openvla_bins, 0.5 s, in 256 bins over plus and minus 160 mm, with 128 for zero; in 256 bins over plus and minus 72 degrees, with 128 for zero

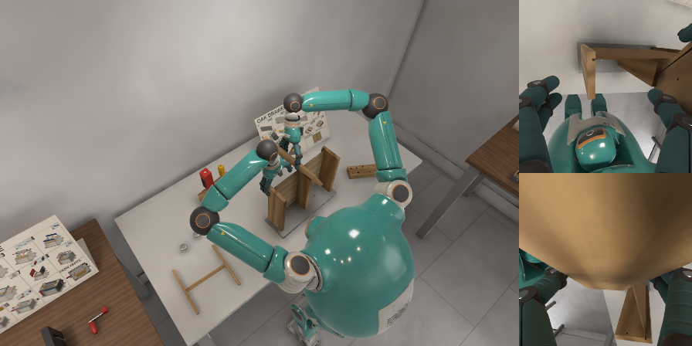R 123 -50 1313, 0 86 51, -42 -46 78, 83, tips 0 -50 146, 12 45 146, -12 54 146. L 72 29 1283, 20 43 88, 73 -67 17, 110, tips 0 63 146, 12 -64 147, -12 -64 147. Base. Camera 1403, -2 -60 -80

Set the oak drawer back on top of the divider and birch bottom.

167 146 165 165 113 108 136 128 128 128 128 131 129 128 126 127 132 128 130 124 126 131 231 128 129 127 128 128 128 128 128 128 128 128 128
